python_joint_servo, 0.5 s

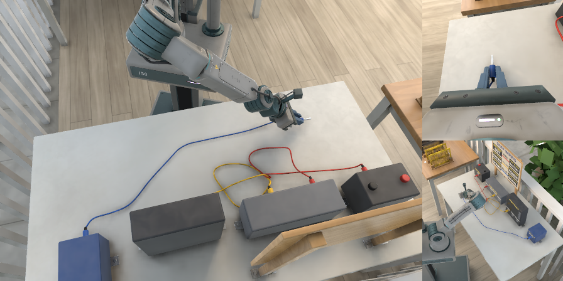R joints -12 57 54 116 -138 -4 -112, 261 518 43, -29 69 -66, 92 38 -1, 13. Torso joints 531. Base. Camera 872 325 875, -48 -8 -87, -21 98 2
arm.servo_j([-0.213, 0.997, 0.945, 2.022, -2.414, -0.063, -1.953])
arm.gripper.move(0.013)
torso.move(0.531)
base.move(0.000, 0.000, 0.000)

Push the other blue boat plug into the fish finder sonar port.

arm.servo_j([0.132, 0.948, 1.151, 2.226, -2.358, 0.165, -1.878])
arm.gripper.move(0.000)
